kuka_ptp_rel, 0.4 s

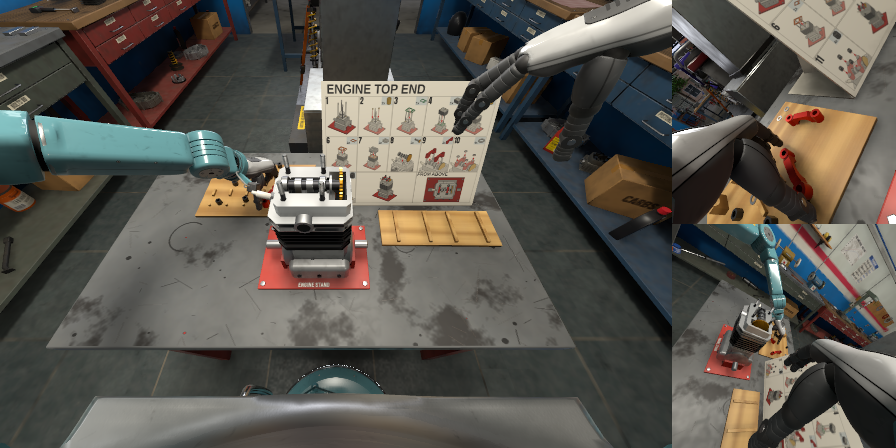R joints 123 67 -79 117 115 -76 -4, 432 -216 329, 0 0 -100, 50 87 0, 96, tips 16 -12 123, 21 105 124, 4 106 126. L joints 110 39 -124 93 60 -32 56, 612 186 36, 0 0 -100, -93 36 0, 62, tips 15 6 125, 15 -100 126, 6 -43 74. Torso joints 214. Base. Head 0 55. Camera 181 0 496, 57 0 -82, 0 -100 0

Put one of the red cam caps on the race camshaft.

R: GRIP(95.6)
L: PTP_REL {A1 -0.75, A2 -0.19, A3 0.09, A4 -0.50, A5 -0.66, A6 0.31, A7 0.32}
L: GRIP(62.0)
L: SET_thumb({thumb_x 0.0, thumb_y -2.0, thumb_z 0.0})
L: SET_index({index_x 0.0, index_y 1.0, index_z 0.0})
